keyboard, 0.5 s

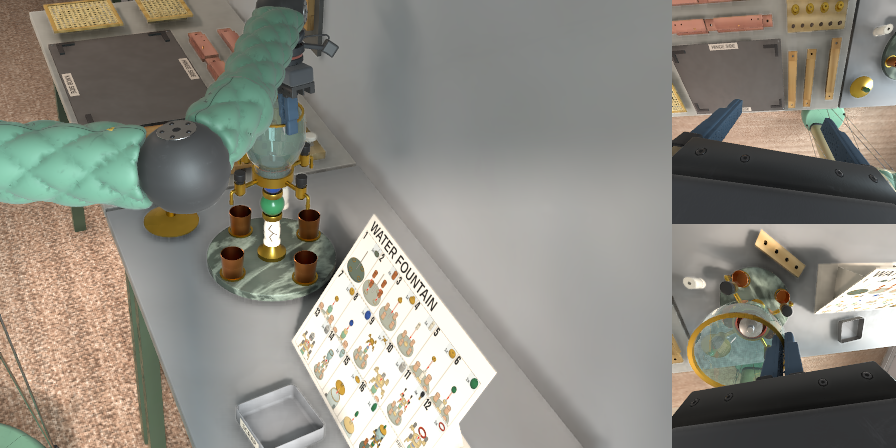R -39 842 1462, 9 99 -13, 56 -16 -81, 4. L -346 708 2036, 0 100 0, 11 0 -99, 110. Base. Camera 1185, 3 58 81, 100 -5 0

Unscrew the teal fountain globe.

R> d12 w13 q18 z20
